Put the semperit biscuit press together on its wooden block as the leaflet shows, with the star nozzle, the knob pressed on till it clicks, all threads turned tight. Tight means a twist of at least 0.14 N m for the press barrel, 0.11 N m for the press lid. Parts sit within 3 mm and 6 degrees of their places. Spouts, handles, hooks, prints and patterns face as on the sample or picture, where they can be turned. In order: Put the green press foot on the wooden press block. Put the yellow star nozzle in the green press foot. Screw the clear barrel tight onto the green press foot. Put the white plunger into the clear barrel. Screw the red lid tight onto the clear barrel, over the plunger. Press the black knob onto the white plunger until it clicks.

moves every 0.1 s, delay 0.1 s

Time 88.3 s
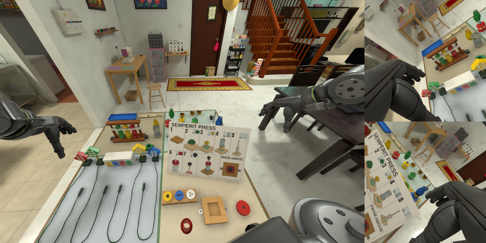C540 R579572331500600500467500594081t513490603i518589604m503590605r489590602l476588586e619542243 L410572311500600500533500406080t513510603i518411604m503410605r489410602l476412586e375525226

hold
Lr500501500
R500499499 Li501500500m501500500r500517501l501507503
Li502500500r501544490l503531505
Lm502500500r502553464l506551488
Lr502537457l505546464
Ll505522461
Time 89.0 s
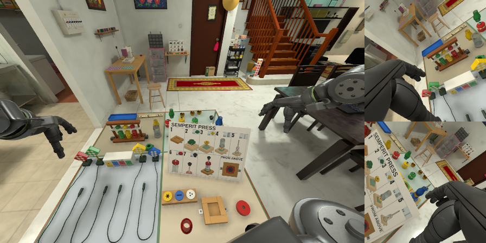C540 R579572331500600500467500594081t513490603i518589604m503590605r489590602l476588586e619542243 L410572311500600500533500406080t513510603i520411604m505410605r491462580l479456584e375525226

Ll501503476
Lr500500497l500500494
Lr500499496l500500497
Lr500500498l500500499 B500501494
Lr500500498 B501502484
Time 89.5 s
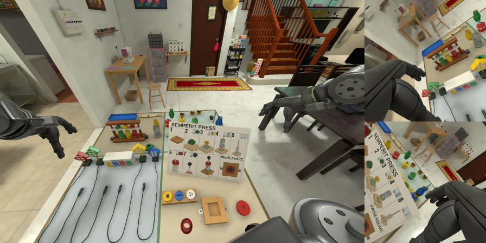C540 R579572331500600500467500594081t513490603i518589604m503590605r489590602l476588586e619542242 L410572311500600500533500406080t513511603i520411604m505410605r492467558l482468551e375525227

Lr500500499 B501504472
B502506461
Ll500500499 B502508450
Lr500499499 B503509441
B503510434
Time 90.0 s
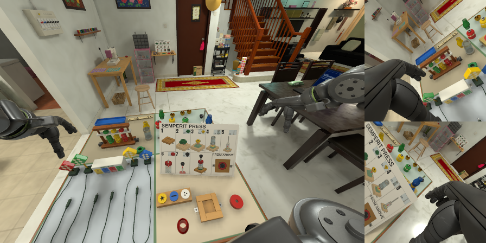C540 R579572331500600500467500594081t513490603i518589604m503590605r489590602l476588586e619542240 L410572311500600500533500406080t513511603i520411604m505410605r492467556l482467550e374525229

B504511429
B504511425
B504511422
B504512421
B504512422
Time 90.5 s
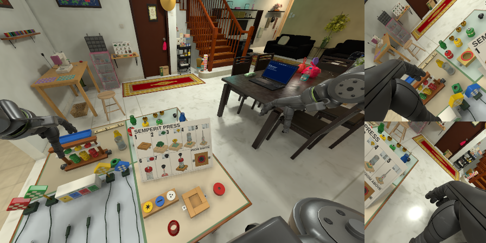C540 R579572331500600500467500594081t513490603i518589604m503590605r489590602l476588586e619542239 L410572311500600500533500406080t513511603i520411604m505410605r492466555l482467550e375525230

B504511425
B503510430
B503509436
B503508444
B502507454
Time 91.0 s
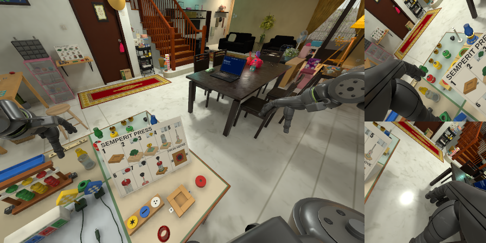C540 R579572331500600500467500594081t513490603i518589604m503590605r489590602l476588586e619542241 L410572311500600500533500406080t513511603i520411604m505410605r492466555l482467550e375525229

B501506464
B501504475
B501502486
hold
hold
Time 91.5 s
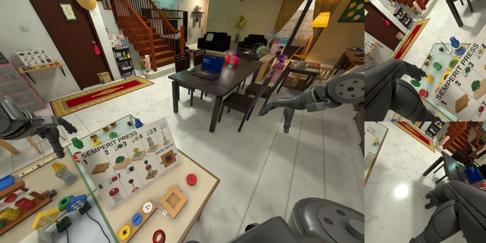C540 R579572331500600500467500594081t513490603i518589604m503590605r489590602l476588586e619542243 L411572311500600500533500406080t513511603i520411604m505410605r492466555l482467550e375525226

hold
hold
hold
L492506496500503500500t500495501i500508501m500506500
L483514494500507500500t500489501i500514501m500511500
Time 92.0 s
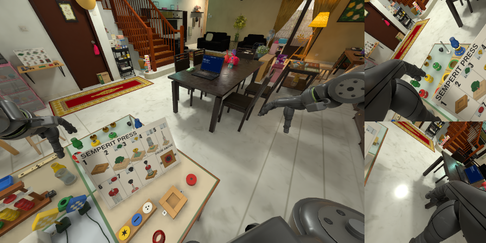C540 R579572331500600500467500594081t513490603i518589604m503590605r489590602l476588586e619542243 L410572311500600500532500405080t513510604i520413605m505412605r492466555l482467550e375525226

L470526490500513500500t500489501i500513501m500512500
L460536487500518500500t500495500i500504500m500506500e483546468
L452544485500522500500t500495500i500502500m500505500e485551464
L449549484501523500500t500494501i500502500e489551463
L449552486501524500500t501478499i500511500m500510499r500500498l500500499e494542470
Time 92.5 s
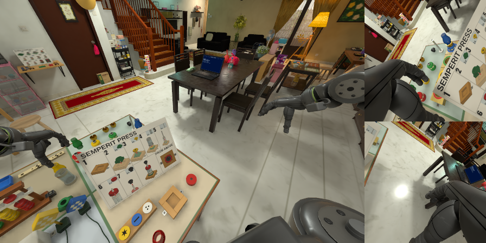C540 R579572331500600500467500594081t513490603i518589604m503590605r489590602l476588586e619542243 L395586307500600499509499400059t513497605i520425606m505424605r492466555l482467550e369542214

L450554487501524500500t500496500i500501500m500502500r500501500l500500501
L453556489501523501500t501483498i500508500m500509499r500500499l500500499
L456559490501523501500t499510500i500495500m500496501r500500501l500500501
L459562491501523501500
L462564492501523501500
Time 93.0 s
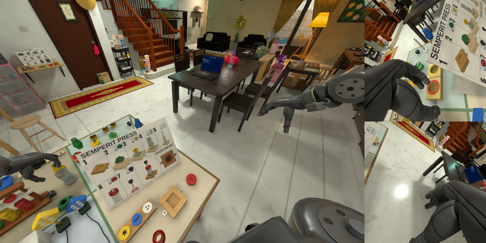C540 R579572331500600500467500594081t513490603i518589604m503590605r489590602l476588586e619542243 L376610304501600499476500403050t513490605i520428606m505428606r492466555l482467550e368552209

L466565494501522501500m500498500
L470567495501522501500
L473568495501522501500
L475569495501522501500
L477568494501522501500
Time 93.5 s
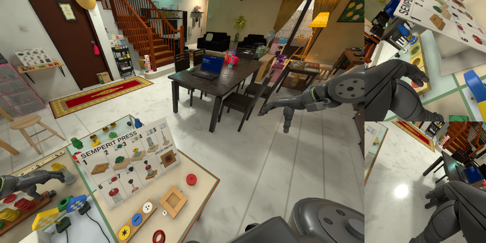C540 R579572331500600500467500594081t513490603i518589604m503590605r489590602l476588586e619542243 L364637302501600499448500415057t512495605i520426606m505426606r492466556l482467550e368560221

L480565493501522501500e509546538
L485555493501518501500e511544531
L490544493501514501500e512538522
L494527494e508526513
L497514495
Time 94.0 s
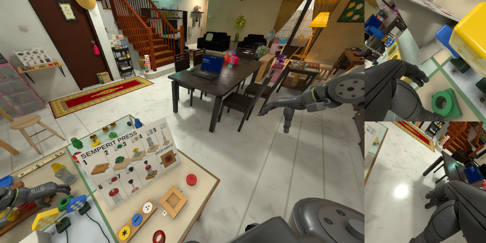C540 R579572331500600500467500594081t513490603i518589604m503590605r489590602l476588586e619542243 L358658300500600500429500429057t512495605i520426606m505426606r492466556l482467550e372576232

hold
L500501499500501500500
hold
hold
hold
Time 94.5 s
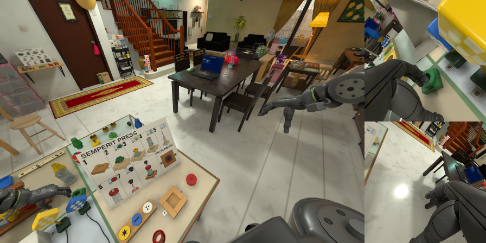C540 R579572331500600500467500594081t513490603i518589604m503590605r489590602l476588586e619542243 L357659300500600500428500431057t512495605i520426606m505426606r492466556l482467550e372577233

L501499499
L503495501500501500500
L507488504500503500500
L515486512500506500500
L524489522500510501500
L528498527500512500500
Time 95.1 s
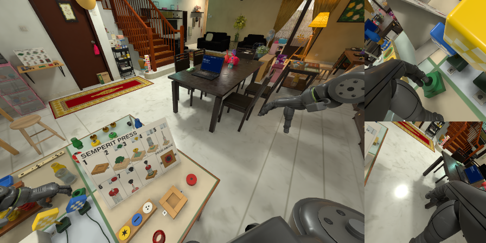C540 R579572331500600500467500594081t513490603i518589604m503590605r489590602l476588586e619542243 L360656302500600500425500433057t512495605i520426606m505426606r492466556l482467550e372576234

L525507525500512500500
L517511518500509500500
hold
hold
L502501499
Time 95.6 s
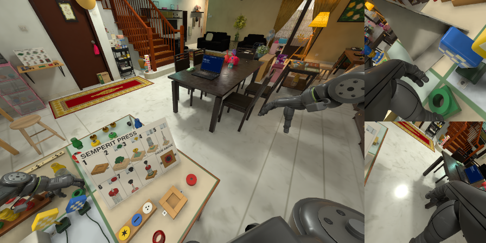C540 R579572331500600500467500594081t513490603i518589604m503590605r489590602l476588586e619542242 L368659310500600500417500444057t512495605i520426606m505426606r492466556l482467550e376579242

L501500499
hold
L500501500
L500507499
L500514499501500500500
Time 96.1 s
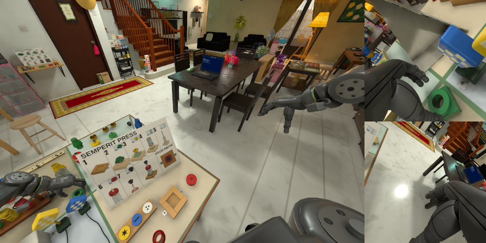C540 R579572331500600500467500594081t513490603i518589604m503590605r489590602l476588586e619542243 L368659310500600500417500444057t512495605i520426606m505426606r492466556l482467550e376579242

L500517498
L500517498
L500512499
hold
hold
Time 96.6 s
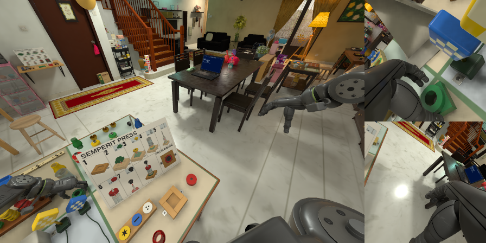C540 R579572331500600500467500594081t513490603i518589604m503590605r489590602l476588586e619542243 L368665310500600500417500444057t512495605i520426606m505426606r492466556l482467550e378584244

hold
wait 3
L500498499
hold
hold
hold
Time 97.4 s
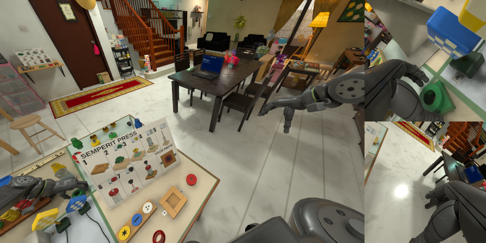C540 R579572331500600500467500594081t513490603i518589604m503590605r489590602l476588586e619542243 L368665310500600500417500444057t512495605i520426606m505426606r492466556l482467550e378584244

Lt500498500i500501500m500503500
Lt500496500i500503500m500505500
hold
Lt500497500i500503500m500505500
Lt500497500i500504500m500505500
Lt500497500m500506500
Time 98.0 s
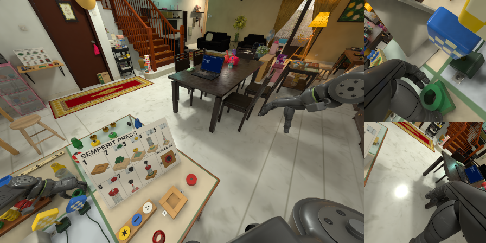C540 R579572331500600500467500594081t513490603i518589604m503590605r489590602l476588586e619542243 L368665310500600500417500444047t513491605i520430606m505432606r492466556l482467550e378584244

Lt500496500i500504500m500506500
Lt500496500i500505500m500506500
Lt500501500i500505500m500501500
Li500506499m500501499
Li500506500
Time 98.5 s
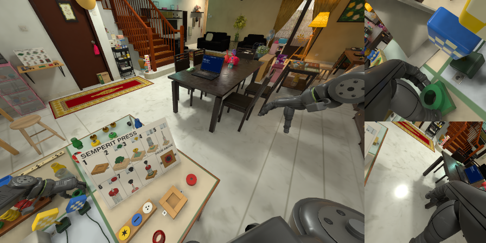C540 R579572331500600500467500594081t513490603i518589604m503590605r489590602l476588586e619542243 L368665310500600501417500444041t513490605i520437606m505437606r492466556l482467550e378584244

Lt500499500i500501500m500501500
Lt500492499i500502499m500504499r500500499l500500499
Lt501485498i500505498m500507498r500500498l501500498
Lr500500497
Li499506499l501500498
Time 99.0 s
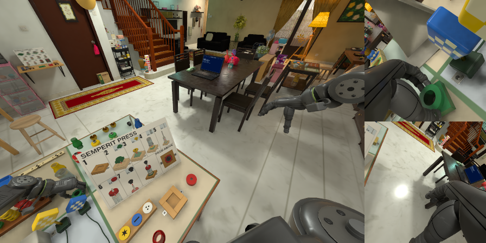C540 R579572331500600500467500594081t513490603i518589604m503590605r489590602l476588586e619542243 L368665310500600500417500444036t512488604i520439605m506439605r492466554l482467549e378584244

L501498499t501487498i499508499m500507498r500500498l501500498
L501489499r500500498
L500477499r500500498l500500498
L500459498500501500500
L501445497500502500500m499506499r500500498l500500498
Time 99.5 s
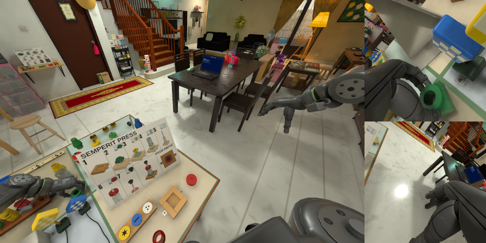C540 R579572331500600500467500594081t513490603i518589604m503590605r489590602l476588586e619542243 L368657310500600501417500444036t513488604i520439605m506440605r492466551l482467546e376580241

L503434494500504500500
L506429491500508500500t502485498m499507499r500500498l500499498e485463476
L512429485500513500500t502483497i499509498m500508497r500499498e488466474
L521433480500517499500t502481497i498510498m500509497e490469475
L535445475499518499500l500499499
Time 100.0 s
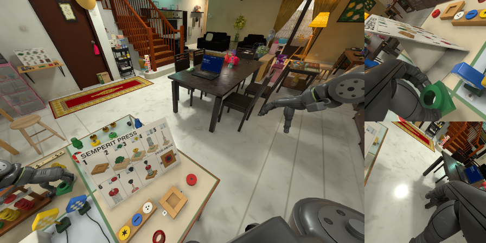C540 R579572331500600500467500594081t513490603i518589604m503590605r489590602l476588586e619542243 L371633306499600501411500454035t513488604i520440605m505440605r492466548l482466544e370566231

L549459473499518499500t501481497r499499499
L560474473499516500500
L567486475500514499500
L571497479500513499500
L573504482500512499500e500499500
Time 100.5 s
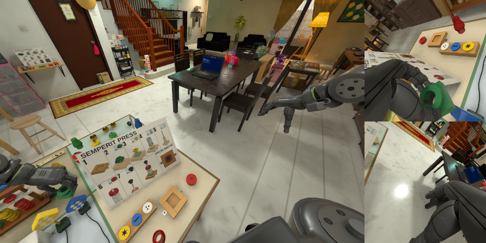C540 R579572331500600500467500594081t513490603i518589604m503590605r489590602l476588586e619542243 L393622296499600501403499475035t513488604i519440605m505440605r491465547l482466543e368561221

L574511487499513499500
L574515492499514499500
L574519496499516499500
L573520500500517499500
L573521503500518499500e513513552
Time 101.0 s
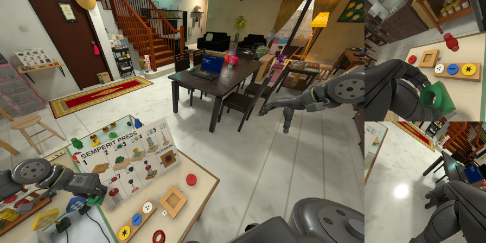C540 R579572331500600500467500594081t513490603i518589604m503590605r489590602l476588586e619542243 L422628293499600500400499494035t513488604i519440605m505440605r491465547l482466543e369564230

L572522505500519499500e518513558
L572523507500520499500e524515562
L571523508500520499500t500481496r500499499l500499500e531516564
L570525509500520499500
L569527510501521499500
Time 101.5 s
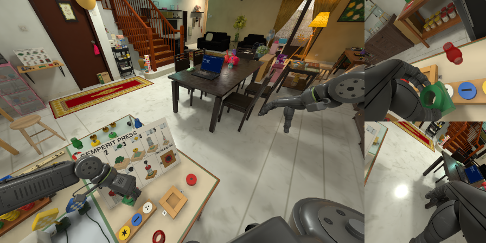C540 R579572331500600500467500594081t513490603i518589604m503590605r489590602l476588586e619542243 L451637295499600499402500521035t513488604i519440605m505440605r491464547l482465543e379569254

L567530510501521500500
L566533510501522500500
L563536509501522500500e560529546
L558537507501521499500e561529538
L548533504501517499500e553525528
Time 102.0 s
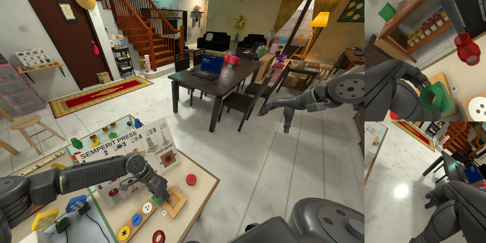C540 R579572331500600500467500594081t513490603i518589604m503590605r489590602l476588586e618542243 L476651299499600500413499549035t512488604i519440605m505440605r491464547l482465543e401581274

L536527501501513499500e542520518
L522517499
L510509498501504500500
L503503499
hold
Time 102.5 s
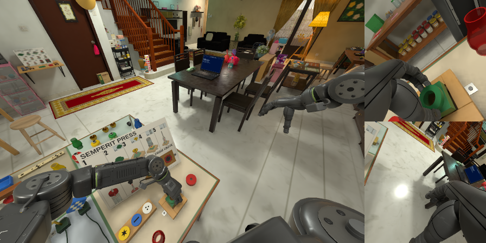C540 R579572331500600500467500594081t513490603i518589604m503590605r489590602l476588586e618542243 L486658300499600500420499559035t512488604i519440605m505440605r491464547l482465543e412586279

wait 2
L500500499499499499500
L500502499498498499500
L500504498
L500506498499498499500
L500506498
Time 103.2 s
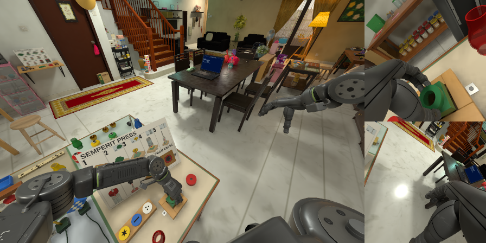C540 R579572331500600500467500594081t513490603i518589604m503590605r489590602l476588586e618542243 L486660299500600498419501558035t512488604i519440605m505440605r491464547l482465543e412587278

L500507499
L500507499
L500507499
L499505499
L499503499
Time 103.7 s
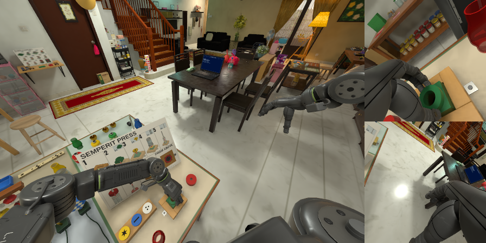C540 R579572331500600500467500594081t513490603i518589604m503590605r489590602l476588586e618542243 L486662299501600498418502557035t512488604i519440605m505440605r491464547l482465543e413589278

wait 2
Lt501486498i499507499m500506498
Lt500495500i500502500m500502500
Lt500501500i500499500m500499500
Lt500501500i500499500m500499500
Lt500502500i500498500m500498500
Lt500502500i500498500m500498500
Lt500505500i500493500m500492500r500501501l500501501
Li500492500m500488500l500500502
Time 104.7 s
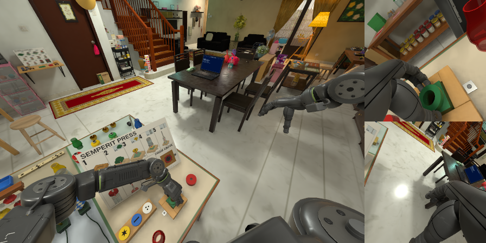C540 R579572331500600500467500594081t513490603i518589604m503590605r489590602l476588586e618542243 L486663300501600498418502557043t512492604i520435606m505437605r491464547l482465543e413589278

Lt500502500m500487500r500501505l500501503
Lt500499500m500494500r500501504l501502505
L500498499m501500500
L500490499r500500504l500500502
L497480498t501502500i500497500m500500501r500500504l500500501
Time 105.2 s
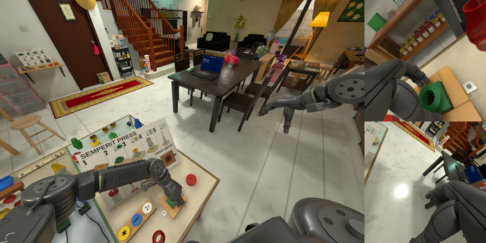C540 R579572331500600500467500594081t513490603i518589604m503590605r489590602l476588586e618542243 L486662299501600499418502557052t512493604i520429606m506427605r492466553l482467548e413589278

L484471492500498500500l500500501
L467467485500496500500i500498500m500499500l501501502e461475488
L453468479500494500500t500501500
L444471473500492500500
L440479468500490501500
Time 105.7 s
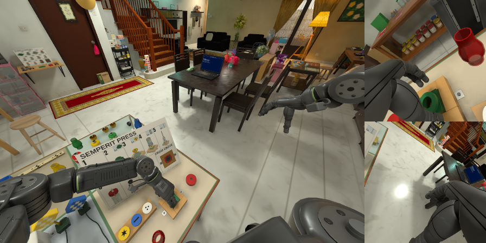C540 R579572331500600500467500594081t513490603i518589604m503590605r489590602l476588586e618542243 L474650295501600499415501553056t513495604i520426606m506426605r492466555l482467550e398580272

L439487464500488501500e445481448
L440499462500489501500e452486445
L441510461500490501500e459492442
L445519460500493501500e468497445
L451524461500494500500
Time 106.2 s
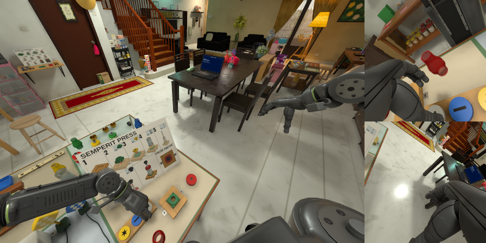C540 R579572331500600500467500594081t513490603i518589604m503590605r489590602l476588586e619542243 L450650281500600500408500540056t513495604i520426606m506426605r492466555l482467550e378575251

L461523466
L471520473500497500500
L483513482
hold
hold
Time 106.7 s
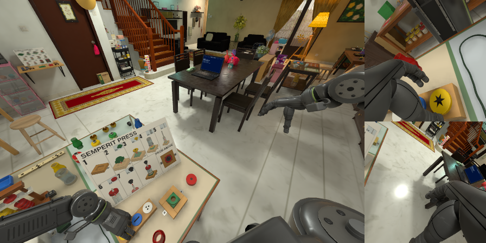C540 R579572331500600500467500594081t513490603i518589604m503590605r489590602l476588586e619542243 L439658272500600501407500536056t513495604i520426606m506426605r492466555l482467550e373576238

hold
hold
hold
L500506500
L501513500499500500500
L501517500
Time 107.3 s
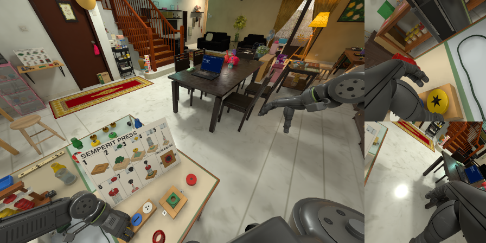C540 R579572331500600500467500594081t513490603i518589604m503590605r489590602l476588586e619542243 L439659271500600500407500536056t513495604i520426606m506426605r492466555l482467550e374577239

L500516500
L500511500
hold
hold
hold
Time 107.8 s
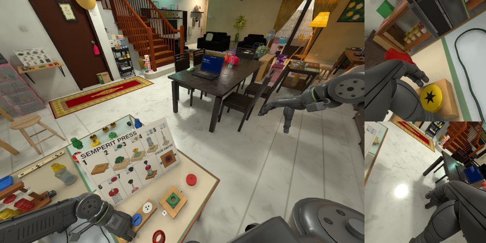C540 R579572331500600500467500594081t513490603i518589604m503590605r489590602l476588586e619542243 L439664272500600499407500536056t513495604i520426606m506426605r492466555l482467550e375579240

hold
Lt500494500i500504500m500505500
hold
Li500504500m499500500
Lt500495500i500504500
Li500504500
